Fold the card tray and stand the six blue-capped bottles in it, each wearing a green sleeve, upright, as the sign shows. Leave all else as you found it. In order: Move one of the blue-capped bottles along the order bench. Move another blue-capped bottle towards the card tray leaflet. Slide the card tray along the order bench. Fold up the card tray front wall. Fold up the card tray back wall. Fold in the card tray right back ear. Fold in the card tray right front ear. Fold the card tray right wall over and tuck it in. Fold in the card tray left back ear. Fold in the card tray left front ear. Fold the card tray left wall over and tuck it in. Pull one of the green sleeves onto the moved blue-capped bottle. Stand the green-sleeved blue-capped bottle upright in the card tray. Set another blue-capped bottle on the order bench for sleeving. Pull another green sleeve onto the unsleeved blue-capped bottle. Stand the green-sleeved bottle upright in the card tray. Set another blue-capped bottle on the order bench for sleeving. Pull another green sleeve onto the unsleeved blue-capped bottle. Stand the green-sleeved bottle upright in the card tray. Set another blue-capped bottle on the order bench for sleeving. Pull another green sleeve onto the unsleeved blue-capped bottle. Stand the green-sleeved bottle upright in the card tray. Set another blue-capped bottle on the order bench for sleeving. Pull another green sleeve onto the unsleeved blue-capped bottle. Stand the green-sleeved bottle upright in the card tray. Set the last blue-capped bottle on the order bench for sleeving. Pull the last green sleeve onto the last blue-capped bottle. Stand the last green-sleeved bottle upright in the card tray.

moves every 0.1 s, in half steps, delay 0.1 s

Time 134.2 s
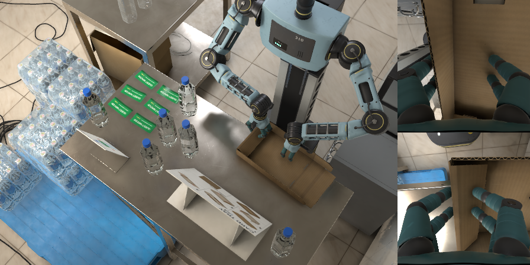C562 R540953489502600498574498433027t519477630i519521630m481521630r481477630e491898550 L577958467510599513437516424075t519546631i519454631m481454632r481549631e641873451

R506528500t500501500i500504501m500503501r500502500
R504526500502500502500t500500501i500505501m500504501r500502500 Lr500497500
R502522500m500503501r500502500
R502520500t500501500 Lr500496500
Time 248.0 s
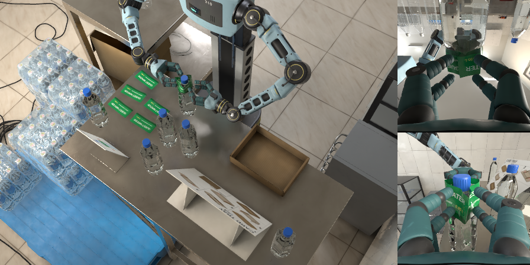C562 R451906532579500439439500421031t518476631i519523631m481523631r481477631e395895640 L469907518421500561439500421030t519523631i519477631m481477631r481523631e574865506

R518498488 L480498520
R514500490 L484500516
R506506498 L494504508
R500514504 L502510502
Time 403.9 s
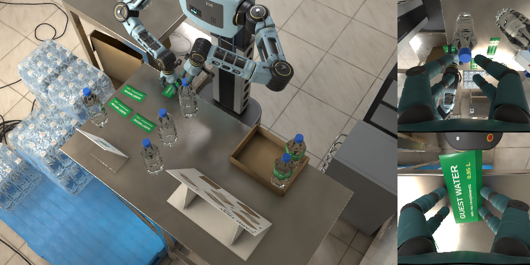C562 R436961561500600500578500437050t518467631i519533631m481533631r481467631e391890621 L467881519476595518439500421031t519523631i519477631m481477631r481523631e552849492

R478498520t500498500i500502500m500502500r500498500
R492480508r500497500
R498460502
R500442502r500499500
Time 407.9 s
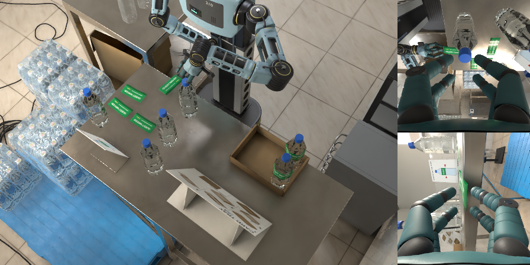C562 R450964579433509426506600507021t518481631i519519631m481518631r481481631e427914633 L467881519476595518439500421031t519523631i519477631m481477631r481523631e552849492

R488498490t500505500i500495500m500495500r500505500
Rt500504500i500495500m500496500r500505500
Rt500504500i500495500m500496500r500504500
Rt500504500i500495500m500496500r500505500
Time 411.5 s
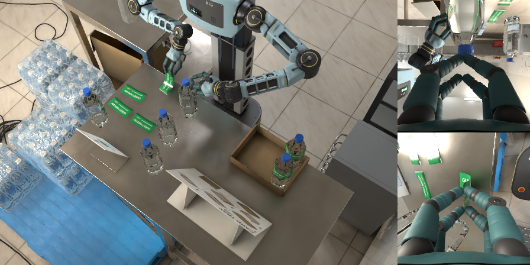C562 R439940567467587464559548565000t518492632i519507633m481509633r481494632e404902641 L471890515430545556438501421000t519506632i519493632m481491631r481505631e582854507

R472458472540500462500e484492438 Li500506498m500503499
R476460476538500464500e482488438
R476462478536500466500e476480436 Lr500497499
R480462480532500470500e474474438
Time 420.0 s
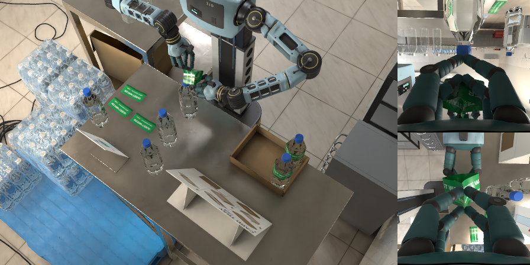C562 R462867521537589472439500421000t518493632i519508633m481509632r481494632e389833591 L472892514427537557439501421000t519506631i519493632m481491631r481505631e582855508

R456542538448500434500 L502498504500500502500
R462556534446500430500 L502492504508500512500
R466562534446498430500 L500484506516500522500
R466564534446498428500 L496478508524500532500
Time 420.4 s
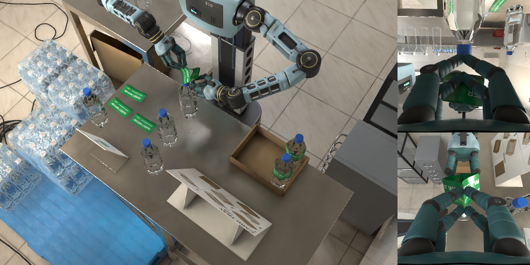C562 R457872525561564453439500420000t518493632i519508633m481509632r481494632e379848608 L472891514426534558439500421000t519506631i519493632m481491631r481505631e583854508

R464566532446500430500 L494476510528500536500
R462568528444502430500 L494476508530498538500
R462568526448506434500 L494476508528498536500
R470552518460506450500 L498482504520498528500
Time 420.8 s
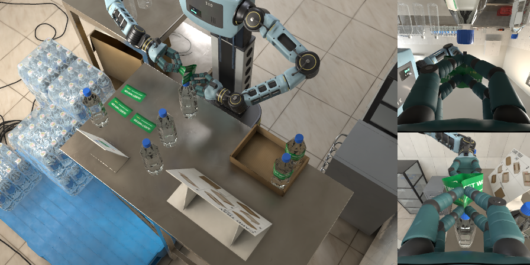C562 R453881530579522443441500419000t518493632i519508633m481509632r481494632e379870630 L471887516422512561439500421000t519506631i519493632m481491631r481505631e582857508

hold
R490514504488504486500
R498504502
hold
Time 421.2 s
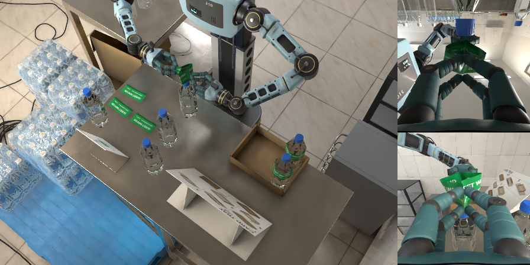C562 R450886531579501439439500421000t518493632i519508633m481509632r481494632e387885639 L471885516421500561439500421000t519506631i519493632m481491631r481505631e582859508

hold
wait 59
R496504502 L496502502
R494510500 L494506500
R494522500 L494516500
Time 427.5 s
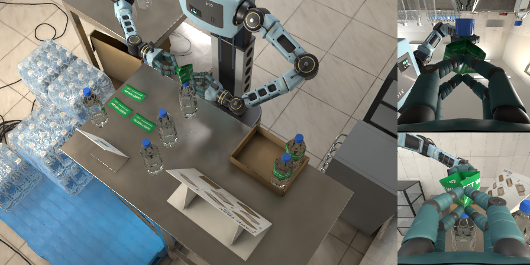C562 R450886531579500439439500421000t518493632i519508633m481509632r481494632e387886639 L470885516421500561439500421000t519506631i519493632m481491631r481505631e581859508

R496532502 L496528502
R498540504 L498536504
R498544504e512512502 L498544504
R498552504e514516502 L498552506
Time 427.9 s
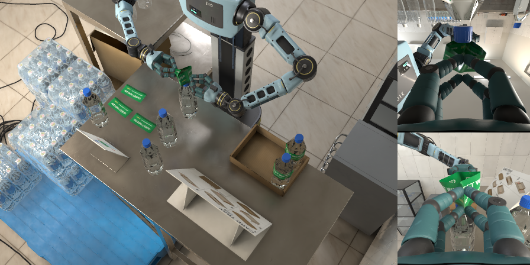C562 R449891531579500439439500421000t518493632i519508633m481509632r481494632e389889640 L470889515421500561439500421000t519506631i519493632m481491631r481505631e580862507

R498556506e514516502 L498556506
R498546506 L500544504
L500526504
hold
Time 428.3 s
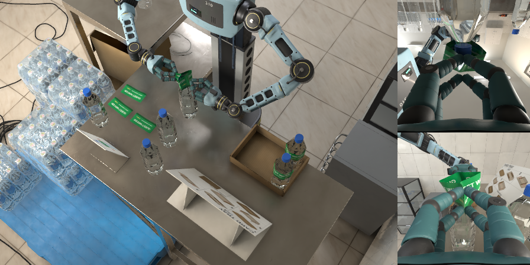C562 R448898532579500439439500421000t518493632i519508633m481509632r481494632e391890640 L469897516421500561439500421000t519506631i519493632m481491631r481505631e578865507

hold
hold
L500500502
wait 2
L514504494
L526508486500500498500
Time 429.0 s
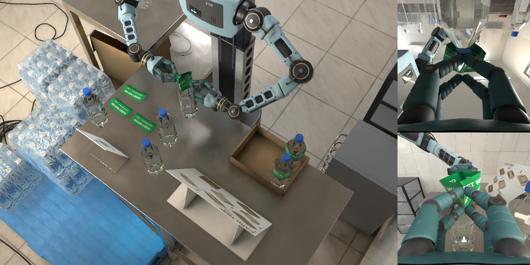C562 R448899532579500439439500421000t518493632i519508633m481509632r481494632e391891640 L469898516421500561439500421000t519506631i519493632m481491631r481505631e578866507

R502500502508500508500 L528514484494500488500t500500499i500502498m500500499r500501499
R506500500514500518500 L522518490484500478500t500506500i500496499m500496500r500507500
R508500500520500526500 L512520494478500470500t500510500i500491500m500493501r500511501
R506502502522500528500 L508520498472500466500r500509501
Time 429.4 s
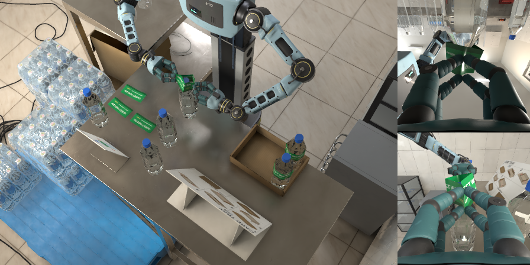C562 R449900532579504439439500421000t518493632i519508633m481509632r481494632e390889640 L473900514421505561439500421000t519508631i519493631m481490630r481507631e579863507

R502506504516500522500 L506520498472500464500i500494500r500506500
R498514504 L506520498470500464500m500498500
R498518504 L506520498472500464500
R498520504 L504522500472500464500
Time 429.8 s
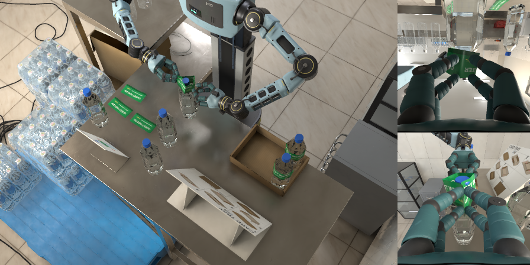C562 R449901531578519440439500421000t518493632i519508633m481509632r481494632e385882638 L474904513424528559439501421015t519516631i519485631m481485631r481515631e581859508

L504522498472500464500
R500508504 L504520498472500466500
L504514498478500474500
hold
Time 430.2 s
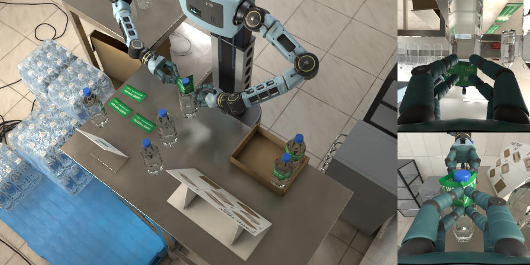C562 R449903532578520440439500421000t518493632i519508633m481509632r481494632e385883638 L475908512431550553439501421016t519516631i519484631m481484631r481516631e581857507

hold
hold
hold
hold
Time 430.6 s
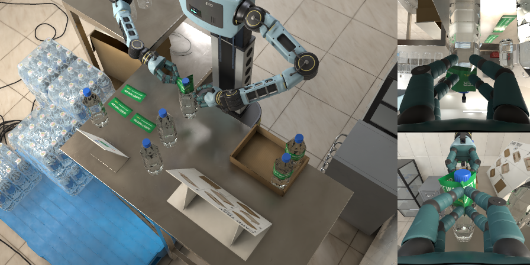C562 R449904532578520440439500421000t518493632i519508633m481509632r481494632e386883638 L475909512435557550439500421016t519516631i519484631m481484631r481516631e581857507

R502508502496500494500
R502518500492500488500
R504524500488500484500
R502524500488500484500
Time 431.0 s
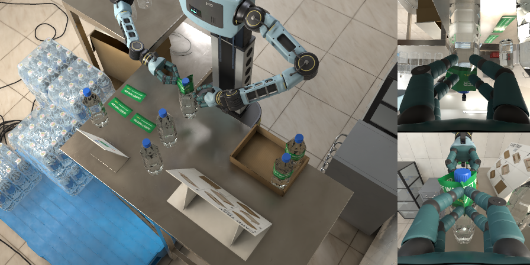C562 R449906532579515440439500420000t518493632i519508633m481509632r481494632e388887638 L475909512435557550439500421016t519516631i519484631m481484631r481516631e581857507

R502518502490500488500
hold
R502504502
hold
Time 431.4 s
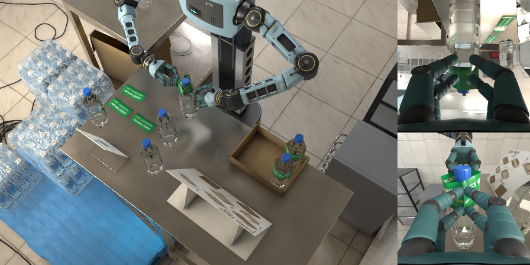C562 R450908531579509440439500420000t518493632i519508633m481509632r481494632e391891639 L475909512435557550439500421016t519516631i519484631m481484631r481516631e581857507

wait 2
Rt500504498i500492496m500494497r500505497
Rt500498499i500499497m500500498r500499498
Rt500492499i500506498m500506499r500492499
Rt500490499i500509498m500508499r500490499
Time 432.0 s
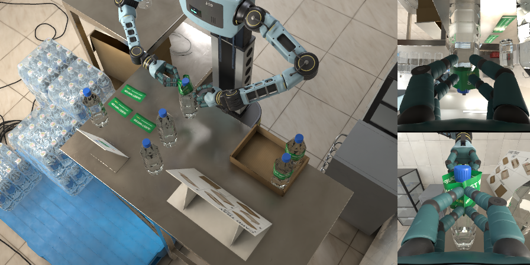C562 R450908531579508440439500420000t518493632i519508633m481509632r481493632e391891639 L475909512435557550439500421016t519516631i519484631m481484631r481516631e581857507

Rt500492500m500508500r500491500
hold
Rm500502500
hold
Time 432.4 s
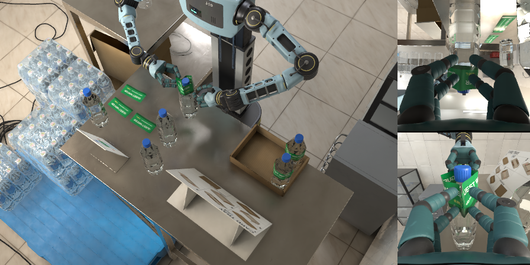C562 R450908531579508440439500420018t518483631i519517631m481517631r481483631e391891639 L475909512435557550439500421016t519516631i519484631m481484631r481516631e581857507

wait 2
R492498508 L490502510
R486498514 L480506518
R480498520 L472510526
R478500520500500502500t500501500m500499500r500501500 L470510528
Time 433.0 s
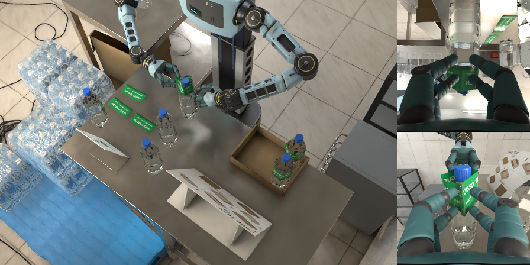C562 R449908532579509440439500421018t518483631i519517631m481517631r481483631e391891640 L474910513435557550439500420016t519516631i519484631m481484631r481516631e580857506

R484502516506500510500t500502499i500497499m500496499r500504499 L472508526
R490504510514500518500t500501500i500501500m500499500r500501500 L476504522
R496504506520500526500i500499500e462448488
R498504504524500528500
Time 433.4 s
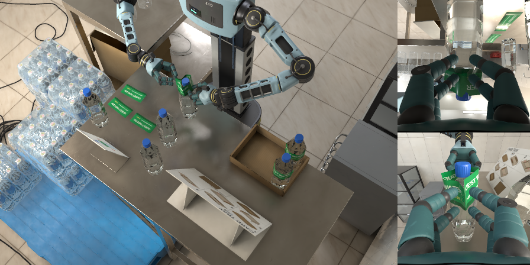C562 R446908534579513440439500421016t518484631i519516630m481515631r481485631e389888642 L469911516435557550439501421016t519516631i519484631m481484631r481516631e577860505

R498504504524500530500 L498502504
R496504504524500530500 L502506502
R496504504524500532500 L504510500
R498504504524500532500 L504512500
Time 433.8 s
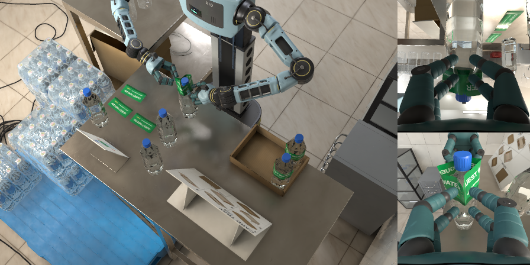C562 R446910534575532443439500421016t518484631i519516631m481515631r481484631e384879639 L469911517435557550439500421016t519516631i519484631m481484631r481516631e577860505

R498504504524500532500 L506512500
R498504504522500530500 L506510500
R498502504516500522500 L506510498
R498500504 L504510500
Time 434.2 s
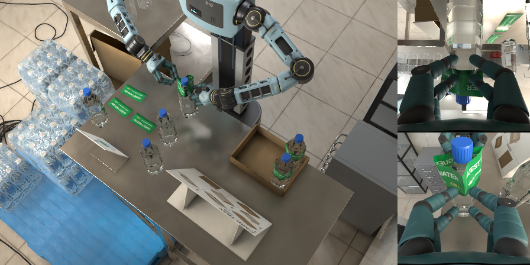C562 R445911535567553449439500420016t518484631i519516631m481515631r481484631e380872633 L470913516435557550439500421016t519516631i519484631m481484631r481517631e577861505

L502508500r500499501
R498500502502500502500
R500500502
Lr500499500
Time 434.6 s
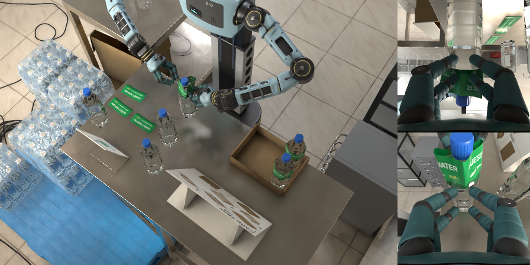C562 R445911535565557450439500421016t518484631i519516631m481515631r481484631e379871633 L470914515435557550439500420016t519516631i519484631m481484631r481517632e577861505

hold
hold
R512500496
R522502488 L500500506
R532504480 L500502506498502500500r500499499
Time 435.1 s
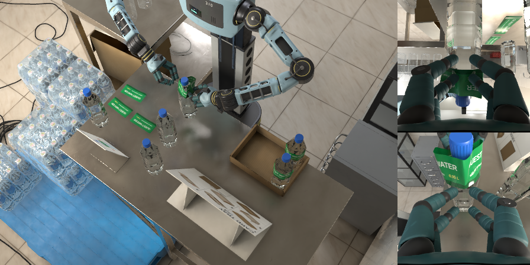C562 R446911534565557450439500421016t518484631i519516631m481515631r481484631e379872631 L470915516435557550439500420016t519516631i519484631m481484631r481516632e577861505

R534506478e504508460 L500502506
R530504480
R524502484
R516500492
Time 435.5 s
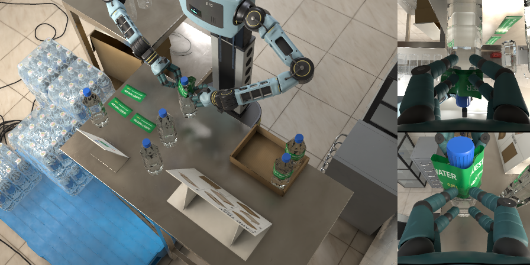C562 R450912531565557450439500421016t518484631i519516631m481515631r481484631e380873627 L470915516435557550439500421016t519516631i519484631m481484631r481516631e577861505

R508500496
R500506502 L498504506
R494514506500502500500i500500501 L498508506r500497500
R492520508 L500510504
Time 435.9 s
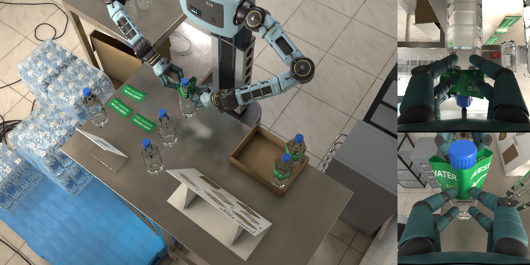C562 R452912530565557450439500420016t518483631i519516631m481515631r481484631e380873625 L471915515435557550439500421016t519516631i519484631m481484631r481518631e577861505

R490524510 L502514504
R490526510 L502518502r500496500
R490528510 L502522502
R492528508 L502524504
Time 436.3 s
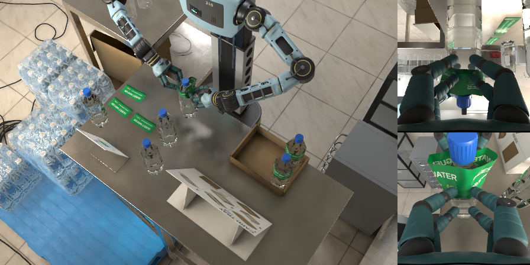C562 R450915531565557450439500421017t518483631i519517631m481515631r481484631e380874627 L471916515435557550439499421016t519516631i519484631m481484631r481518631e578861505

R494530506t500502500 L500528504r500495500
R498530502 L498532506
R500532500i500497499 L496534508r500494500
Rt500503500
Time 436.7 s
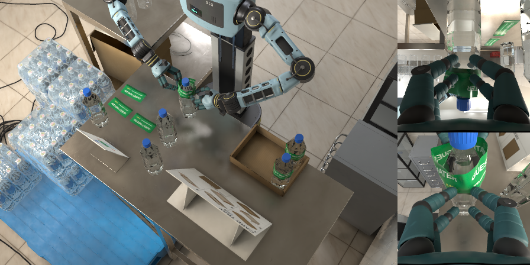C562 R449918532565556450439500421020t519483631i519518632m481515631r481484631e381875628 L472918514434556550439499421016t519516631i519484631m481482631r481518631e578861506

Ri500496499 L496514510
Lm500503499r500492499
Rt501505499 Lr500492498
Lm500504499r500491498
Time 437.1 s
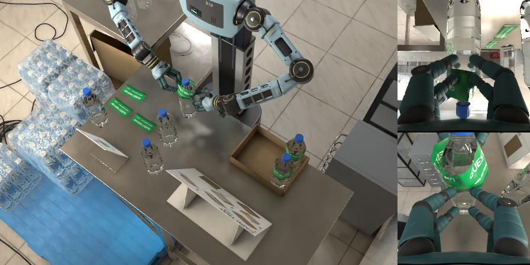C562 R449921532565557450439500421019t519482632i519517631m481515631r481484631e381876628 L472921514434557550439500420016t519516631i519484631m481482631r481519632e577863505

Rt500506499
Rt500506498 Lr500490497
Ri500496499 Lm500504499
Rt500506498 Lm500505499r500489497
R500502500t500507498 L498502508
R492500508 L506500502r500488497
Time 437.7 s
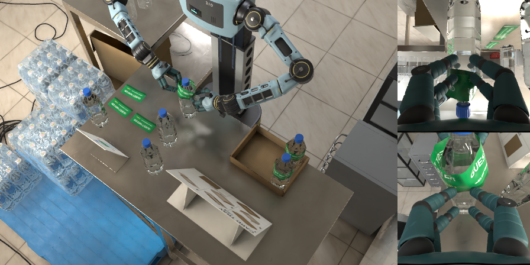C562 R449921532565557450439500421019t519482631i519517631m481515631r481484631e381876628 L472921514435557550439500420016t519516631i519484631m481482631r481519632e577863505

R482498516498500500500 L516498494500502500500m500506499r500488496
R480494518492500490500t500506498 L516494492508502508500r500488496
R486494516484500480500t500501500i500501500 L514490494514500518500m500499500r500493497
R492494510478500472500t500496501i500502500 L506486498522500528500m500497501r500505501
